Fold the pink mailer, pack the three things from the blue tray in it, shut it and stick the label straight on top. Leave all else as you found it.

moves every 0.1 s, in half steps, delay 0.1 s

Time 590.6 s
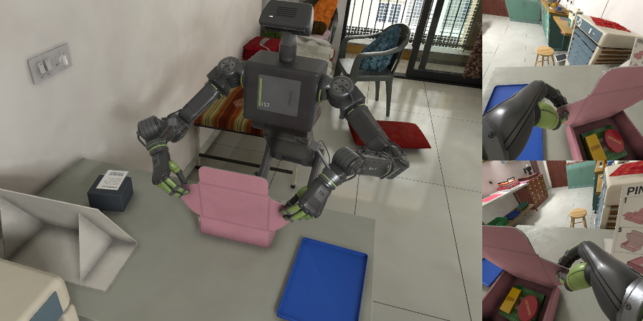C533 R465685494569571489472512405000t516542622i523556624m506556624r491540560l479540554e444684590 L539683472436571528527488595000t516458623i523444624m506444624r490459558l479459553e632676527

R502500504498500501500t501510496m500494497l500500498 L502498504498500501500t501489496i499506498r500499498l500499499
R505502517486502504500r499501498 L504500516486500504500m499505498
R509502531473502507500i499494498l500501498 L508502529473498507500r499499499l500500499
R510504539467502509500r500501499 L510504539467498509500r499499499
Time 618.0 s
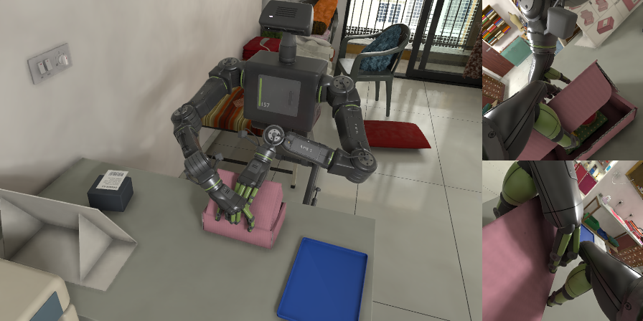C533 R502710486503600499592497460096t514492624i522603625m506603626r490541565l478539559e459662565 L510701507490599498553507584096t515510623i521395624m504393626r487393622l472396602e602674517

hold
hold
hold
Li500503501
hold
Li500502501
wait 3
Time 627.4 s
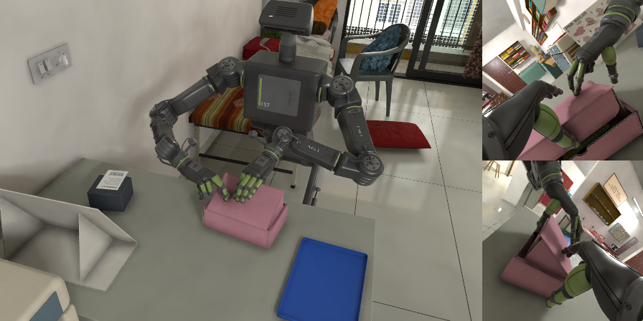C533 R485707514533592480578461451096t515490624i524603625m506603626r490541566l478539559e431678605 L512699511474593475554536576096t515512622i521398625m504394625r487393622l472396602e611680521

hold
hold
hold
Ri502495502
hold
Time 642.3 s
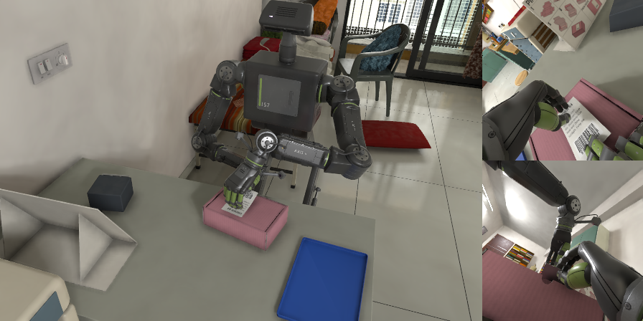C533 R514705521476521405489402481000t514544622i522554624m506554624r490543556l478542551e469716620 L503700503500600508575495566008t515465625i521442625m504442626r488441622l472439609e597669515

R500498500 L498512505
L497526508501498502500
R500498500 L499530507
L500522504
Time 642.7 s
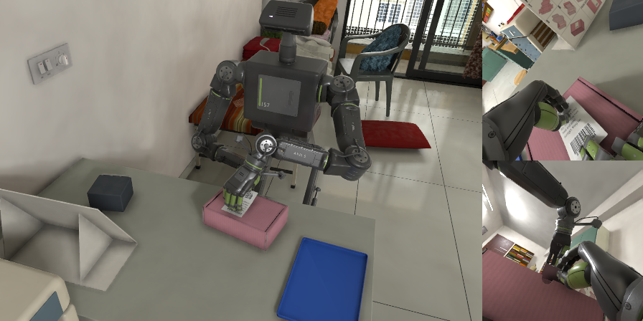C533 R514705521476521405489402481000t514544622i522554624m506554624r490543556l478542551e469716620 L503705504499600509574495567008t515465625i521442625m504442626r488441622l472439609e597672516

R500498500 L501518502
R500498500 L502520504m500499500
L502520504
Lm500498501
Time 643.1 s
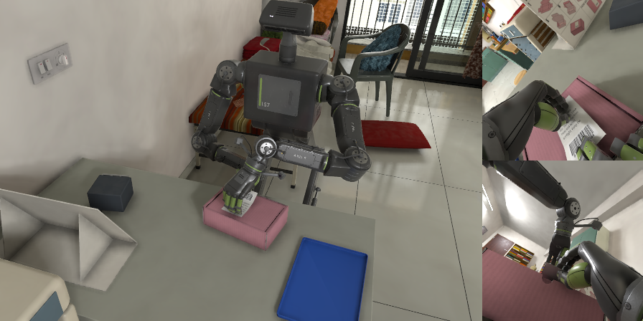C533 R514705520476521405489402481000t514544622i522555624m506554624r490543556l478542551e469716620 L502706504498600508574496567007t515465624i521442625m504443624r488441622l472439609e597673516

Ri499491496m500494497 Lm500497501
hold
Rt501511495i499493497m500495498 Li500499501m499496502
Rt500504498i499498499m500498499
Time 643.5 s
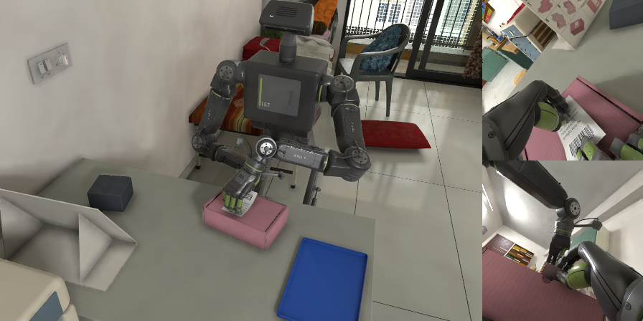C533 R514705520476521405489402481000t514544622i523555624m506554624r490543556l478542551e469716620 L502706504498600508574496567008t515465624i521442625m504443624r488441622l472439609e597673516

Rt500499500i500501500m500501500
Rt500497500i500503500m500503500 Lt501500500m500496502
Rt500498500
Lm500495503
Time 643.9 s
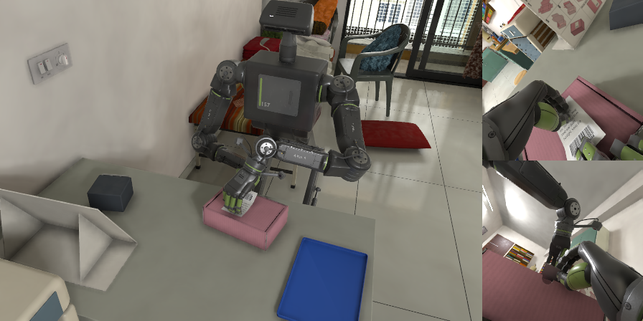C533 R514705520476521405489402481000t514541623i523557624m506555624r490543556l478542551e469716620 L502706504498600508574496567007t515465624i521443625m504443624r488441622l472439609e597673516

R498500501t501494500i500504500m500507500r500500501l500500501
Rt501489501i500506501m500507500r500497503l500498504 Li500497501
Rt501487502i501506501m500506501r500498506l500499503 Lm500494503
Rt501486502m500503501r500500505l501498505
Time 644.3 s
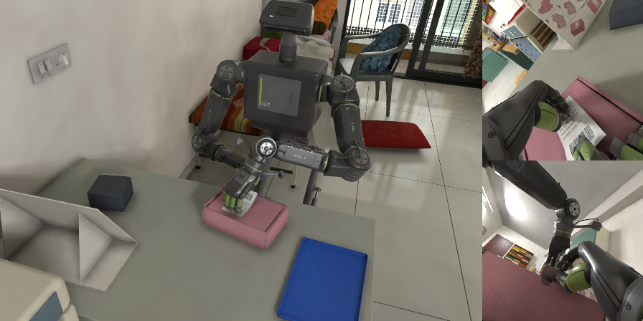C533 R514704520476521405489402481011t515537622i523563625m506563625r490541559l478540554e469716619 L502706504498600508574497567007t515465624i521443625m504443624r488441622l472439609e597673516

Rt501481502i501506501m500506501r500500503l500500503
Rt501478501i500506500m500506500r500500502l500500503
Rt501477501r500500502l500500502 Li501496500m500493503
Rt501477501i500502500r500500502 Lm500493504
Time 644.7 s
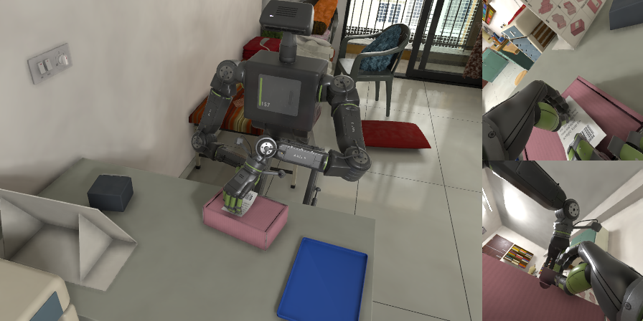C533 R514703520476521405489402482022t515531623i524569625m506569625r490541563l478540557e469716619 L502706504498600508574497567007t515465624i521443625m504443624r488441622l472439609e597673516

Rt501478501r500500502
Rt501478501l501500501 Li500497501m500493504
Rt501477501r500499501 Lt500499500m500495503
R500518500t500477501r500499501 Lt500495499i499501500m500499501
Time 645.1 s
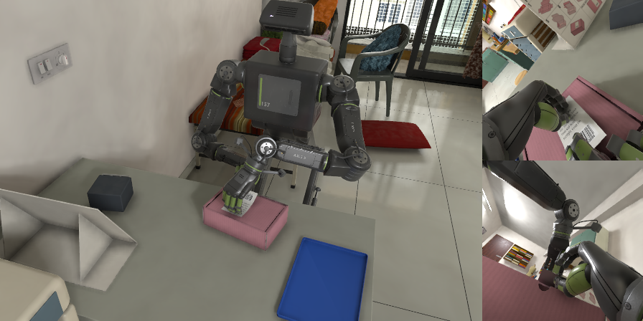C533 R514702520476521405489402481027t516528623i524570626m506569625r490541565l479540559e469716619 L502706504498600507574497567008t515465624i521441625m504442624r488441622l472439609e597673516

R500516500t500476501l500499501 Lt501490497i499504499m500501500
R502514499 Lt500502500i500501500m500499501
R502512499 Li500500501m500497502
hold
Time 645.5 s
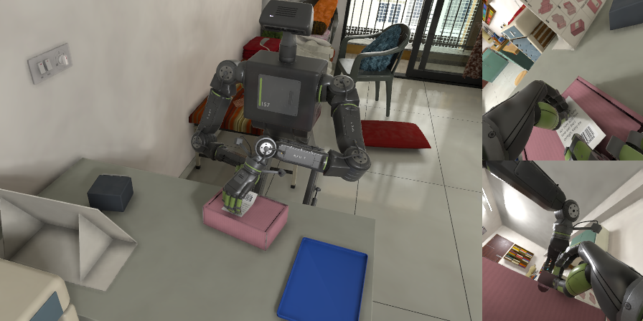C533 R514702520476521405489402481030t516524624i524570626m506570625r490540566l479539560e469716619 L502706504497600507574497567003t516461623i521442625m504444624r488441622l472439609e597673516

Lm500496502
R501516502t500482500 Lm500496502
Rt500483500 Lm500495502
hold
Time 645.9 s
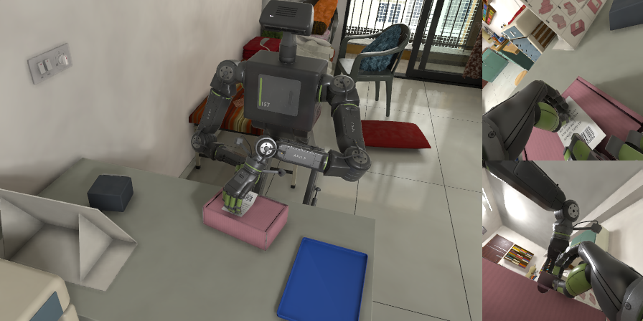C533 R514701520476521405489402481033t515522625i524570626m506570625r490540566l479539560e469716619 L502706504497600508574497567007t515465624i521442625m504444624r488441622l472439609e597673516

R506516508t500484500 Lm500495503
R511514517 Lm500495503
R514512522t500485500 Li501499501m499494503
R514510522
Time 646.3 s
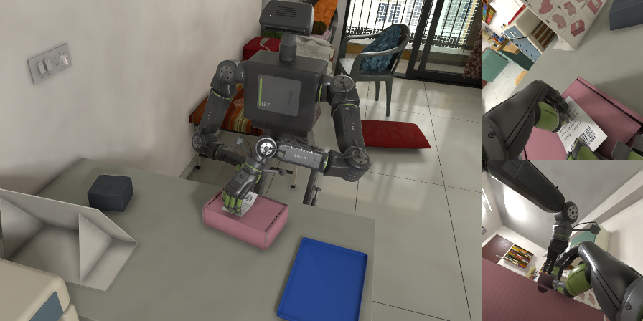C533 R515701522476521405489402481033t515522625i524570626m506570625r490540566l479539560e469716620 L502706504497600508574497567007t515465624i521442625m504444624r488441622l472439609e597673516

R514510522 Lm499493503
R510506520t499487500
R507506512t499489500 Li500498500m500493503
Rt499491500
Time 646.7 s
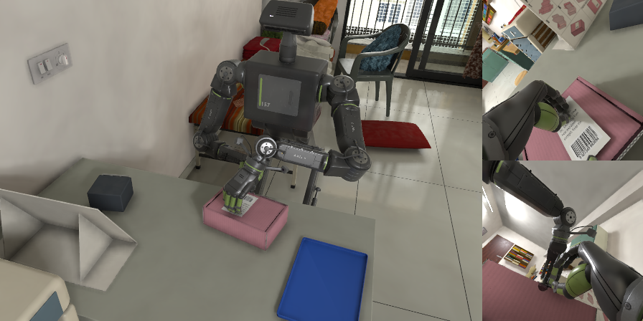C533 R517701526476521405489402482036t515518624i524570626m506570625r490540566l479539560e470717623 L502706504497600508574497567008t515465624i521442626m504442625r488441622l472439609e597673516

Rt499492500
Rt499493500
R502504504 Li500498501m500492504
R504500509t499494501 Li500498501
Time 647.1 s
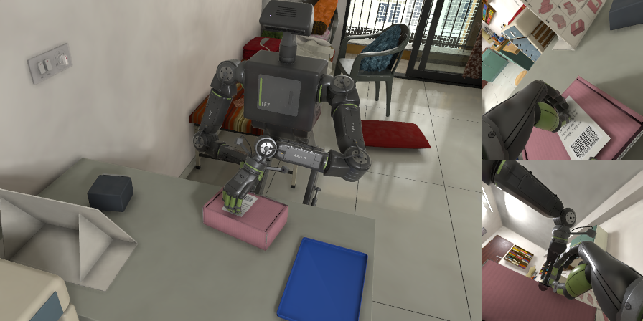C533 R517701526476520405489402482035t515519624i524570626m506570625r490540566l479539560e470717623 L502706504497600508574497567008t515465624i521442625m504442624r488441622l472439609e597673516

R507496517502500499500t499495501 L504516505
R513500527505496496500t499498501 L505504507m500492504
R518510534508490492500t500505500i500494500m500495500e493500520 L509490511i500498500
R514534529512486486500t501514500e483496522 L520484533i500500499
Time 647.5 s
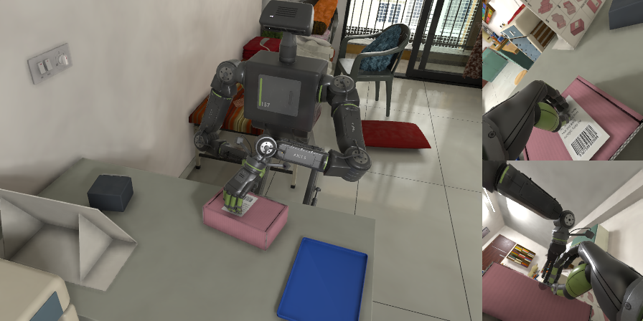C533 R520702531479524405488403479040t514515625i524570626m506569625r490540566l479539560e471717626 L503705505498600508574496567010t515465624i521440626m504439626r488441622l472439609e597673516

R508554520515482483500t501516499i500494500m500495500e481492521 L528488551i500501499m500498501
R500556506514484486500t501513499i500495500m500495500e478490514 L525500544m500505498
R493546494511486489500 L514514524m500506497
R487528484506490493500t500501499m500499499 L506522508m500505497
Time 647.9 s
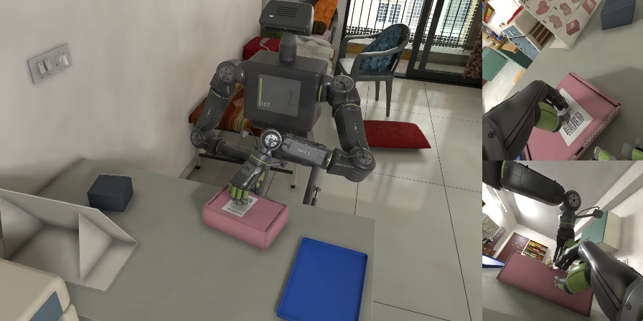C533 R521714533495535407480408466015t515532624i524561626m506562625r490540566l479539560e466715630 L508705513499600508574495567010t515465624i521441625m504439626r488441622l472439609e601674517

R486512478501494497500t500508498i499495499m500496499r500500499l500500499 L502520504
R491504484t500502499i500498499m500499499r500501500l501500500 L502516504
Rt501508498i499496498m500497499r500501498l500501498 L502512504i500500501m500500502
R497502497t500497501i501503500m500503502r500500501l500500501 L499496498
